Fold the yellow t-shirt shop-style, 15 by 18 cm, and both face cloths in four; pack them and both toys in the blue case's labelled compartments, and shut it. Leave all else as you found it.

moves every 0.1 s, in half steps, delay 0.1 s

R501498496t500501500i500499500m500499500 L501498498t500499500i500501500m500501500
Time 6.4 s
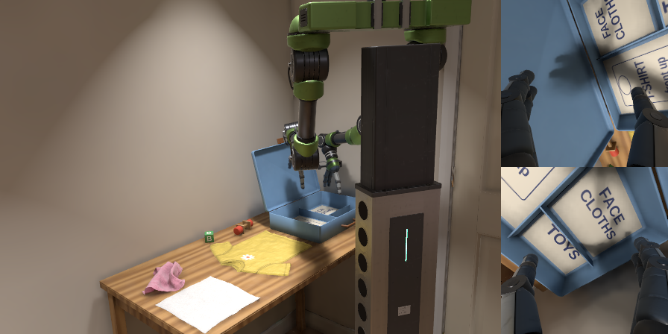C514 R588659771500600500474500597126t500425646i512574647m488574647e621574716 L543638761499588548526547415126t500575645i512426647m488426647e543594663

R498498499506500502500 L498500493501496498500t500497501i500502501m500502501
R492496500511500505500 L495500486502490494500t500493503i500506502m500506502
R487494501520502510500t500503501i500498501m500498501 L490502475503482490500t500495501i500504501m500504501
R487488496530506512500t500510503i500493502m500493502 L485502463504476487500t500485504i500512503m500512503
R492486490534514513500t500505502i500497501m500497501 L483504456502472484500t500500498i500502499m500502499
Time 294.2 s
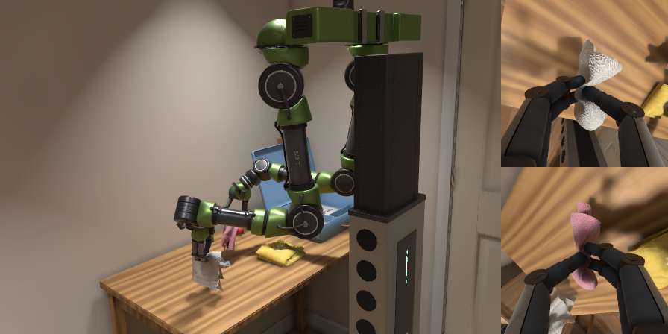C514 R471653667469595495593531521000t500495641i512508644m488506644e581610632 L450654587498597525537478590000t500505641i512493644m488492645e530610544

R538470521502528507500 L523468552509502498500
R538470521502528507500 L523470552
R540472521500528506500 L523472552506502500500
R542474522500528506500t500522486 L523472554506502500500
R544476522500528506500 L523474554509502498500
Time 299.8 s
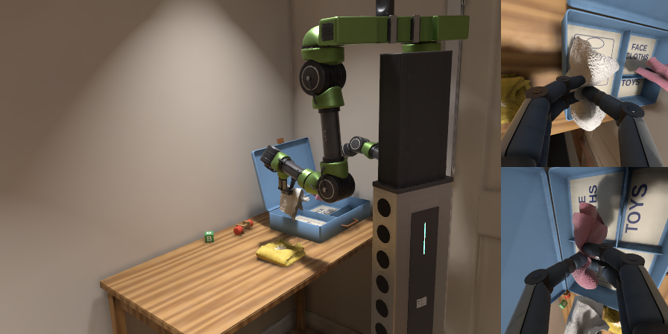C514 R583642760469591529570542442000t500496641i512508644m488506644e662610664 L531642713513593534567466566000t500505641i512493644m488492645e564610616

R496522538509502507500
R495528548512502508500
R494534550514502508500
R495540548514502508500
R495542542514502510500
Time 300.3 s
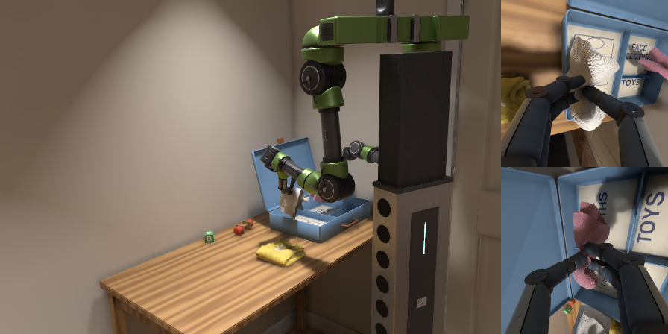C514 R582648770466587536567550445000t500496641i512508644m488506644e659611668 L530642713513593534567466566000t500505641i512493644m488492645e564610616

R494546538512504509500
R495550532510504509500
R495554528508502508500
R493558525506502508500
R494558521505502505500i500479489
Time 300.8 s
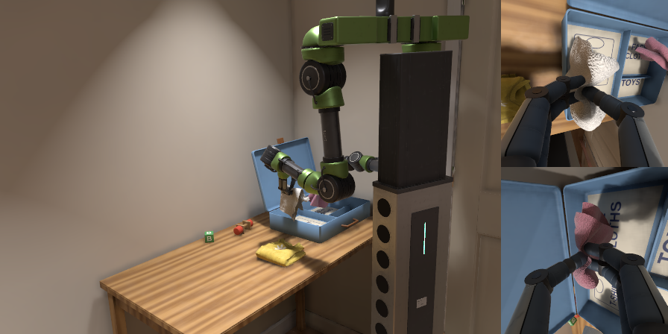C514 R580659778460581543562558448000t500496641i512508644m488506644e657611672 L531642713513593534567466566000t500505641i512493644m488492645e564610616

R496550515505502505500
R497538510
R499524504
hold
hold
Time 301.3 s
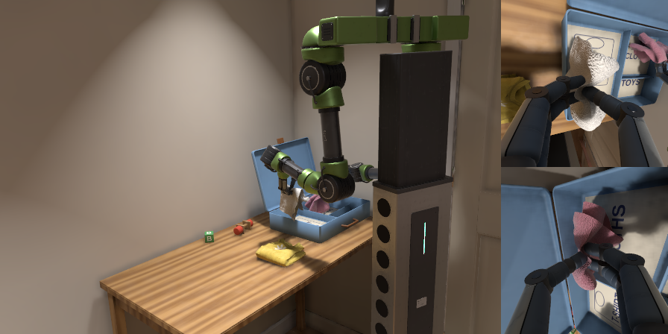C514 R579668781459579545560561448000t500496641i512508644m488506644e655611675 L531642713513593534567466566000t500505641i512493644m488492645e564610616

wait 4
R502496499
hold
hold
hold
R499484496501498498500
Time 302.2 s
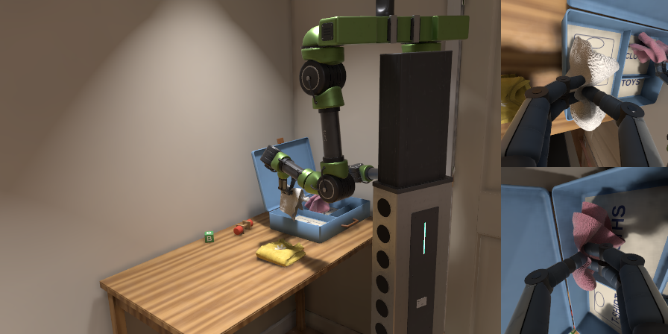C514 R579668781459579545560561449000t500496641i512508644m488506644e655611675 L531642713513593534567466566000t500505641i512493644m488492645e564610616

R498466493500496494500
R497448489499494487500
R497438487499494481500
R497440487500490477500
R497448487501484473500
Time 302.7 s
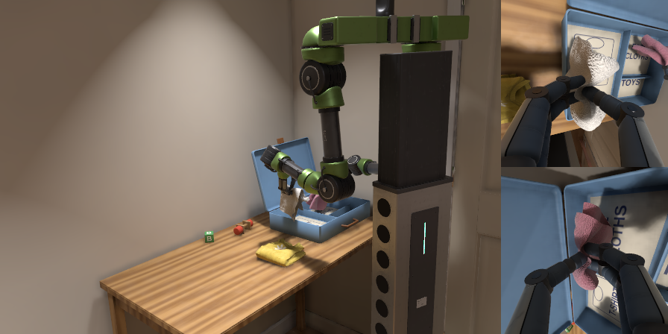C514 R578658779464583544568555451000t500496641i512508644m488506644e656611673 L531642713513593534567466566000t500505641i512493644m488492645e564610616

R497456487504480470500
R496460484505476468500
R496464484505474468500
R494466484505474468500
R494470486505474468500
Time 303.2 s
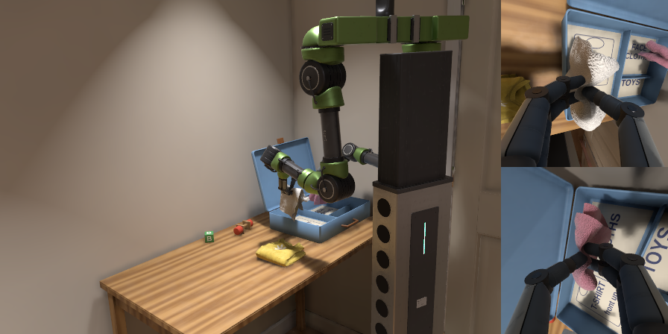C514 R578650776477588541586538466000t500496641i512508644m488506644e654611676 L531642713513593534567466566000t500505641i512493644m488492645e564610616

R494474486505474468500
R495478488505472468500
R494482490505472468500
R498488493505472468500
R497494495503474468500
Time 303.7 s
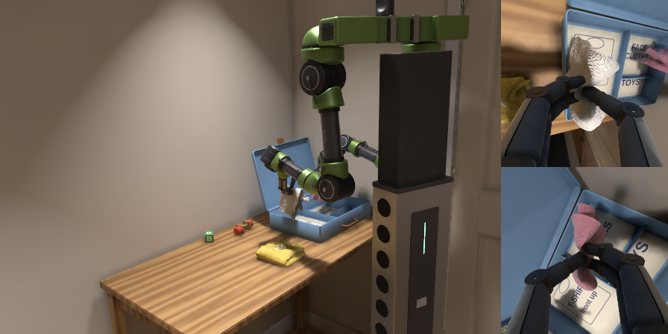C514 R576646774490591541598517486000t500496641i512508644m488506644e651611680 L531642713513593534567466566000t500505641i512493644m488492645e564610616

R499498498503474468500
R498498499503474468500
R498498501503472468500
R498498501501472467500
R498498501501472467500
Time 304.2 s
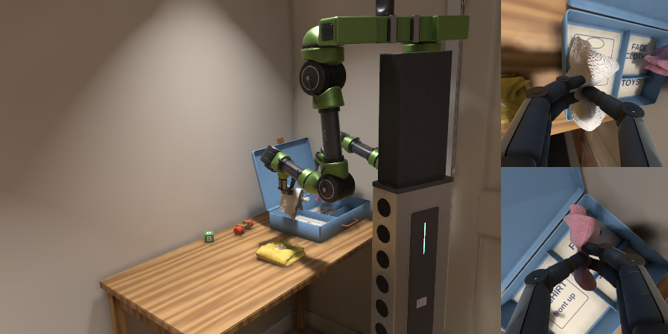C514 R576646774504590543599492506000t500496641i512507644m488506644e646610686 L531642713513593534567466566000t500505641i512493644m488492645e564610616

R498498501502472469500
R498500499502472469500
R498498499502474469500
R498498501503474468500
R498498501501474467500
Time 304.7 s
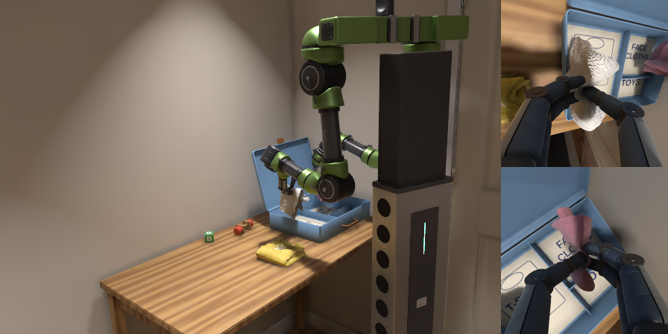C514 R576645775516587546592469526000t500496641i512507644m488506644e640609691 L531642713513593534567466566000t500505641i512493644m488492645e564610615

R498500501501472467500
R499500504501472467500
R501508504501472467500
R504516507501474467500
R509530511499476466500
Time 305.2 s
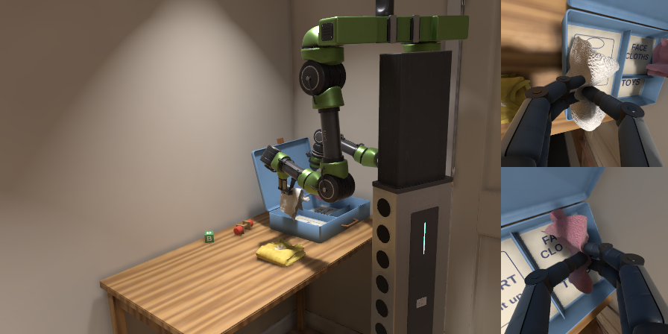C514 R576647776527581551574448543000t500496641i512507644m488506644e634607695 L530642713513593534567466566000t500505641i512493644m488492645e564610615

R510540515498476468500
R511540513499480473500
R509532511499484481500
R507516506499490489500
R504506501
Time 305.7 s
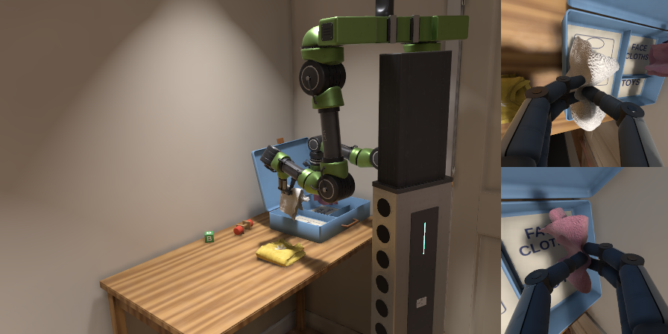C514 R578654779534576555556436553000t500496641i512507644m488506644e631605698 L530642713513593534567466566000t500505641i512493644m488492645e564610615

hold
hold
hold
hold
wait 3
R507500504503500497500
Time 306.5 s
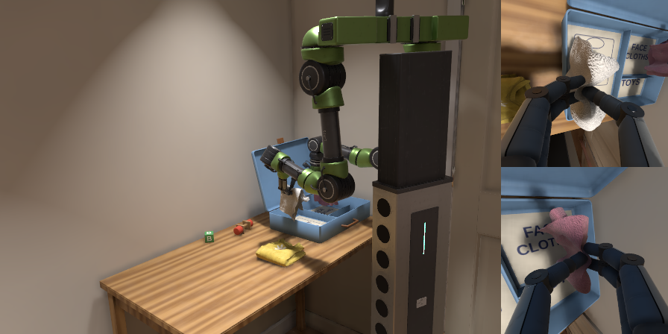C514 R578654779534576555556436553000t500496641i512507644m488506644e631605698 L530642713513593534567466566000t500505641i512493644m488492645e564610615

R513500512506498493500
R521500520509498490500
R527500524509498488500
R528502526512498487500
R528502526512498485500
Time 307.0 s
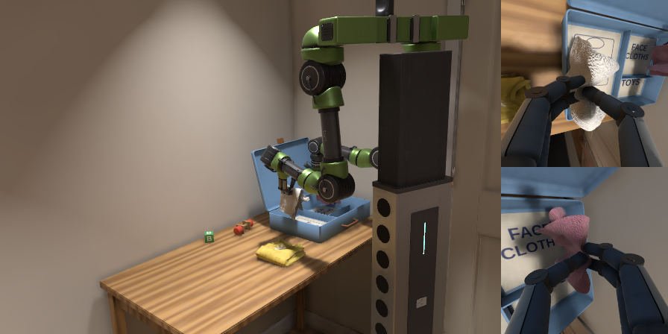C514 R582655783539570560551430550000t500496641i512507644m488506644e631605698 L530642713513593534567466566000t500505641i512493644m488492645e564610615

R526502526512498485500
R526504526511498484500
R526512526511498484500
R526520526512498487500
R522526518511498489500
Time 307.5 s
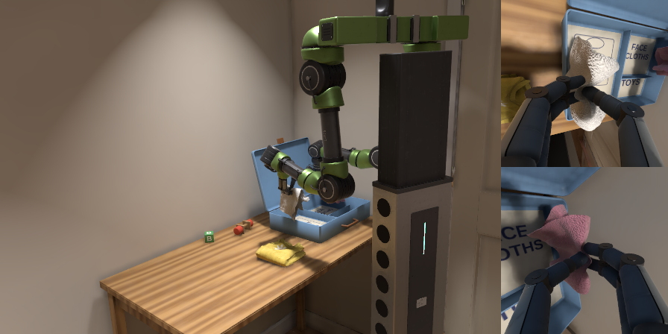C514 R587656790546560566541420544000t500496641i512507644m488506644e630605699 L530642713513593534567466566000t500505641i512493644m488492645e564610615

R515530512511500491500
R507534504507500491500
R502536499505500495500
R499532496
R499526496
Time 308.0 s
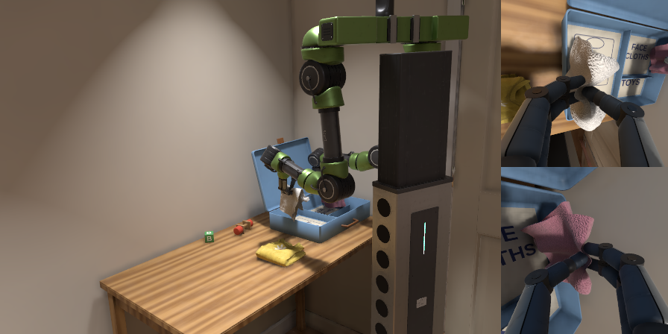C514 R589664791549554569537416540000t500496641i512507644m488506644e629604700 L530642713513593534567466566000t500505641i512493644m488492645e564610615

R499514496
hold
hold
hold
hold
R501506496
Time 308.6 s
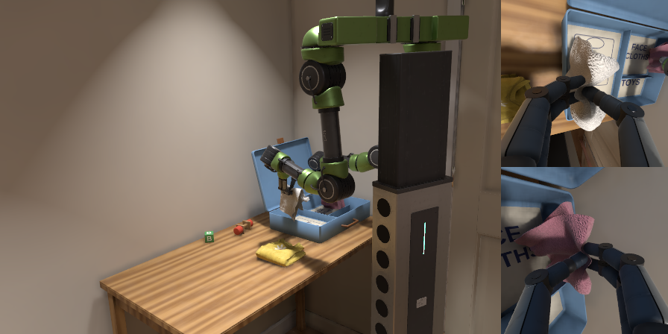C514 R589666791548554569537416540000t500496641i512507644m488506644e629604700 L530642713513593534567466566000t500505641i512493644m488492645e564610615

R499514496499500498500
R496524493
R491526489498502499500
R487526486498502501500
R486524482495500503500
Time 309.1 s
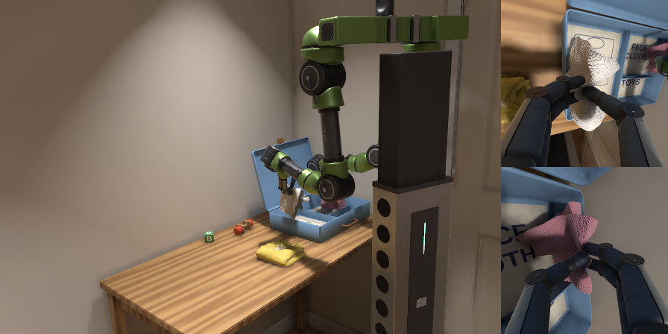C514 R587670789549554568536416540000t500496641i512507644m488506644e627603701 L530642713513593534567466566000t500505641i512493644m488492645e564610615

R483520479492500506500
R480518474492500508500
R476514473492500508500
R476512473492498508500
R476510473487500511500
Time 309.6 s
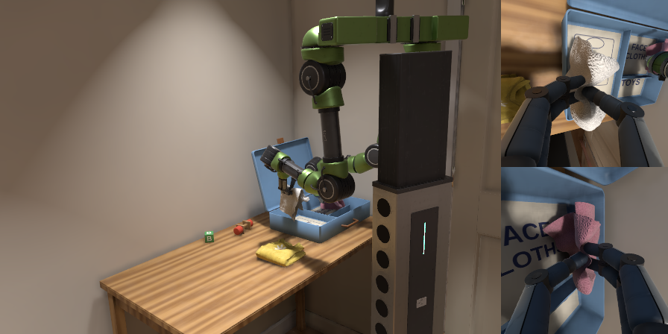C514 R582675784546560565540420545000t500496641i512507644m488506644e626603701 L530642713513593534567466566000t500505641i512493644m488492645e564610615

R478510473484500514500
R478508473483500516500
R478508473483500516500
R478506473483500516500
R478506473481502516500
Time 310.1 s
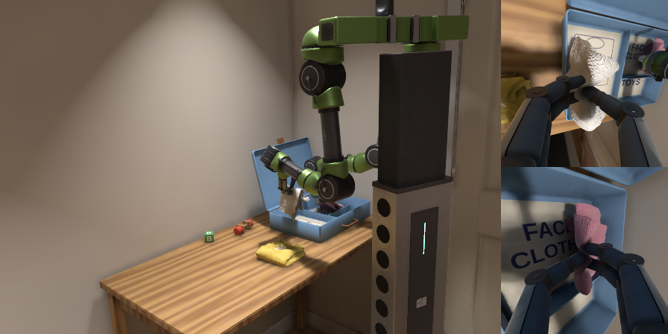C514 R577677778539572557548431554000t500496641i512507644m488506644e626603700 L530642713513593534567466566000t500505641i512493644m488492645e564610615

R478506473481502516500
R478506475481502516500
R478504475481500516500
R478504475479500517500
R478504473479500517500
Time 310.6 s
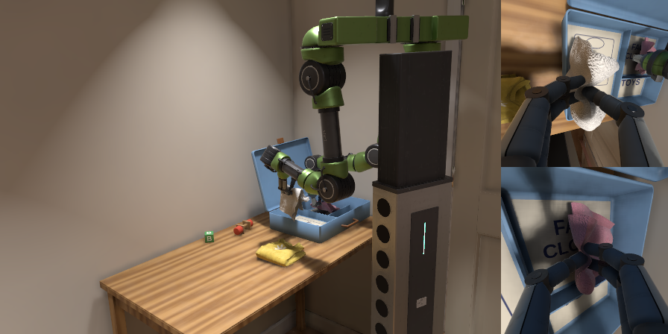C514 R572679773531584545556446563000t500496641i512507644m488506644e626603701 L530642713513593534567466566000t500505641i512493644m488492645e564610615

R478504473479502515500
R481502478482502514500
R486500484487502511500t500522486
hold
R497500495
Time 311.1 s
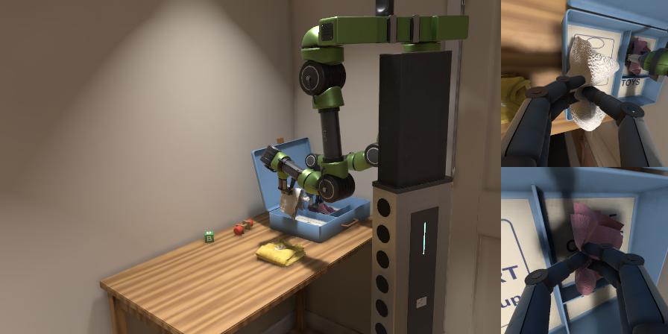C514 R568680769523591535561459568000t500496641i512507644m488506644e626603702 L530642713513593534567466566000t500505641i512493644m488492645e564610615

hold
hold
hold
R504500501498498501500
R505502504493498504500
R506506508488498507500
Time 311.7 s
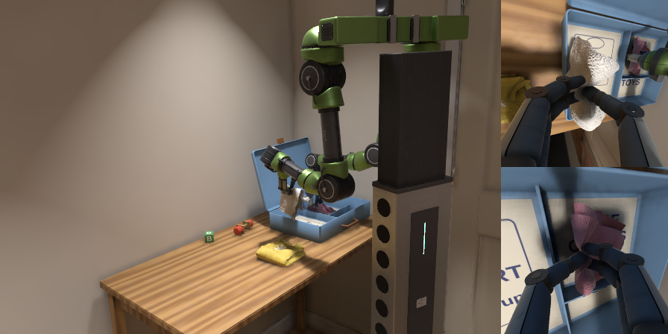C514 R568680769522592533561461569000t500496641i512507644m488506644e626603703 L530642713513593534567466566000t500505641i512493644m488492645e564610615

R508508510485496510500
R509510511484496512500
R511508511484496512500t500520488i500481491m500481490
R511508513484496512500t500515492i500485493m500485493
R511506513484498512500t500512494i500488495m500487494
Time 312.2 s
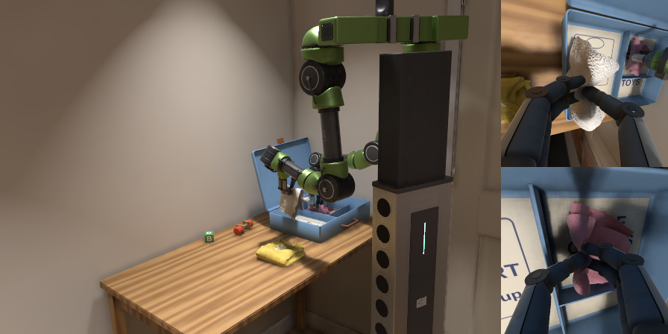C514 R569682771514596523562474574000t500496641i512507644m488506645e627601708 L530642713513593534567466566000t500505641i512493644m488492645e564610615

R509506511487498511500t500507497i500492496m500492496
R509504507492500508500t500496502i500502500m500502500
R503500503495500505500t500487505i500509502m500510502
R502498499497500503500t500487505
R501496498497500503500t500485504i500511502m500512502
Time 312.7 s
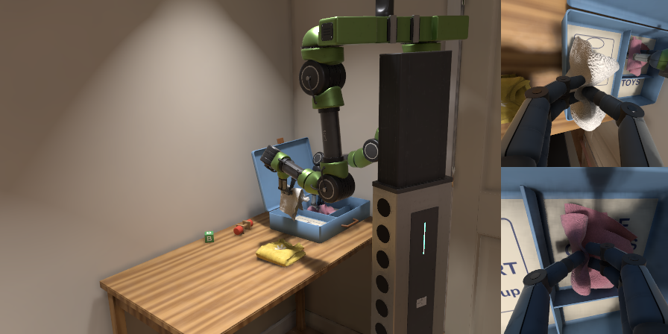C514 R570683773508598516562483576010t500486645i512513646m488513646e627600711 L531642713513593534567466566000t500505641i512493644m488492645e564610615

R501496498497500503500t500494501i500505501m500505501
R501496498497500503500t500493500i500507500m500507500
R501496498t500498499i500503500m500503500
R501496496497500503500t500494500i500507500m500507500
R501496496t500497500i500503500m500503500
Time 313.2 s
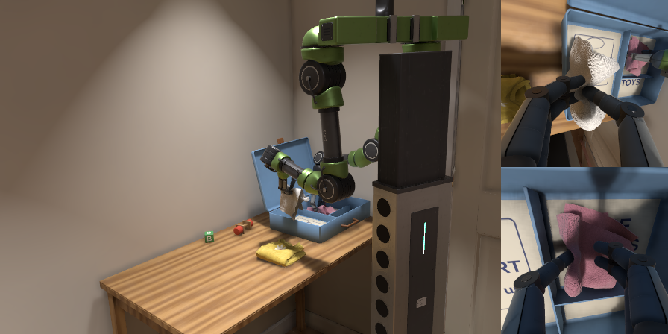C514 R570683772506599514563486576028t500477646i512522647m488522647e627600712 L530642713513593534567466566000t500505641i512493644m488492645e564610615

R501496496497500503500t500493500i500507500m500507500
R501496498
R501496498497500503500
R499496498
R501496498498500501500
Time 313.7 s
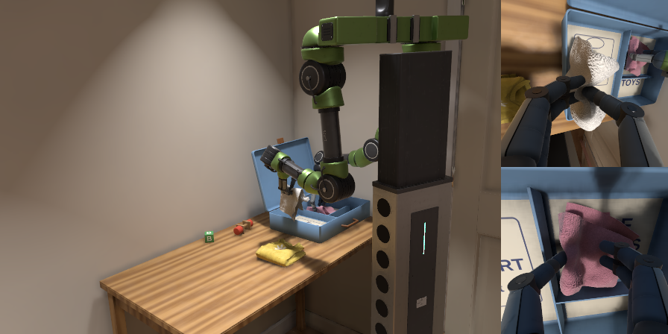C514 R570682772504599512563489577042t500470646i512529647m488529647e628600712 L530642713513593534567466566000t500505641i512493644m488492645e564610615

hold
hold
hold
R502492494496500505500
R500486492491502510500
R500484485486502513500
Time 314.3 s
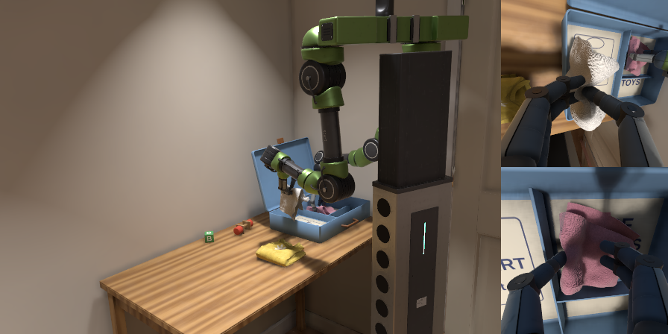C514 R569681772502599510563491577042t500470646i512529647m488529647e628600712 L530642713513593534567466566000t500505641i512493644m488492645e564610615

R499488481484504514500
R497492474482502514500
R496494470484502512500
R492496469485502510500
R488498468485502510500
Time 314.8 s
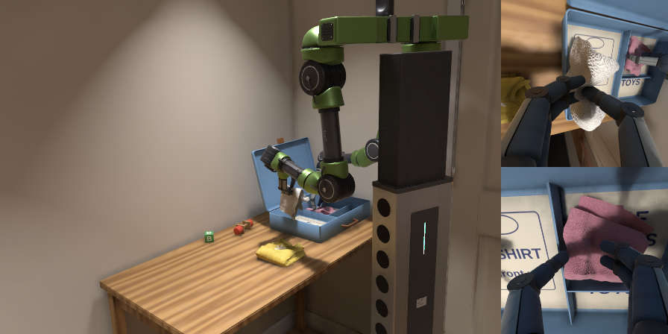C514 R568679767493600498565506576042t500470646i512529647m488529647e630601712 L531642713513593534567466566000t500505641i512493644m488492645e564610615

R486502469484502512500
R483504471486502515500
R484504475486502513500
R485502477489502509500
R486490482495502505500
